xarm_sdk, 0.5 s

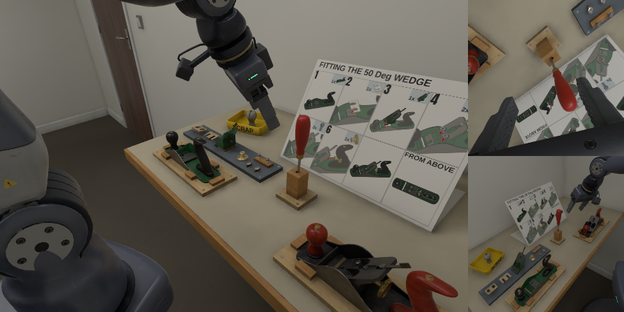R 380 -201 260, 37 -23 -90, 74 66 14, 68. Base. Camera -90 -360 464, 77 37 -51, 40 -92 -7
arm.set_servo_cartesian([380.4, -201.3, 259.7, 171.1, 24.6, 127.8])
arm.set_gripper_position(526)
base.move(0.0, 0.0, 0.0)

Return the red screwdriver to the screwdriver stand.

arm.set_servo_cartesian([375.2, -197.6, 262.9, 170.3, 26.4, 127.4])
arm.set_gripper_position(549)
